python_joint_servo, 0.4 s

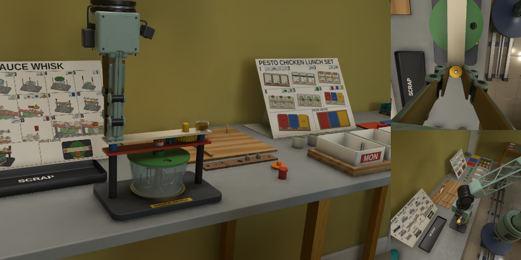R joints 61 22 106 0 52 126, 361 -596 1042, 0 0 -100, 12 99 0, 28. Torso joints 22. Base. Camera 651 259 1303, -48 -83 -28, -87 48 6
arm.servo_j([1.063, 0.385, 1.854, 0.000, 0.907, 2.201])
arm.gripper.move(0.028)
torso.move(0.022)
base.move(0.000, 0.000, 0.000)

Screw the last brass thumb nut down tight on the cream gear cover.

arm.servo_j([1.065, 0.381, 1.859, 0.003, 0.898, 2.198])
arm.gripper.move(0.043)
